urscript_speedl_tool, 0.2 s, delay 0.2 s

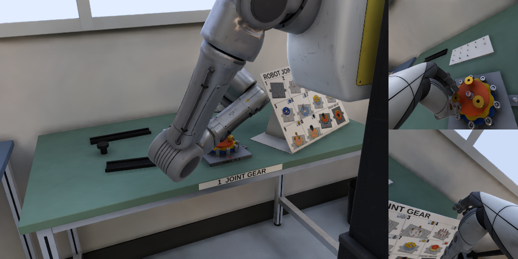R 502 161 1271, 0 100 0, -35 0 94, 104, tips 9 -10 133, 25 112 135, 7 113 135, -11 113 131. L 51 435 1026, 0 100 0, 76 0 -64, 24, tips 15 -31 134, 26 -71 135, 7 -71 135, -11 -43 71. Base. Camera 514, -2 37 93, 100 5 0

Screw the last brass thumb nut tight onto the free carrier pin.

speedl(in_tool([0.000, 0.000, 0.000, 0.00, 0.00, 0.00]), a=5) # right
rq_move(0) # right
set_thumb([0.000, 0.000, 0.000]) # right
set_index([0.000, 0.000, 0.000]) # right
set_middle([0.000, 0.000, 0.000]) # right
set_ring([0.000, 0.000, 0.000]) # right
speedl(in_tool([-0.004, 0.002, 0.012, 0.00, 0.00, 0.13]), a=5) # left
rq_move(211) # left
set_thumb([-0.002, -0.011, 0.000]) # left
set_index([0.003, 0.015, 0.001]) # left
set_middle([0.000, 0.020, 0.000]) # left
set_ring([0.000, 0.000, 0.000]) # left
set_base([0.000, 0.000, 0.00])
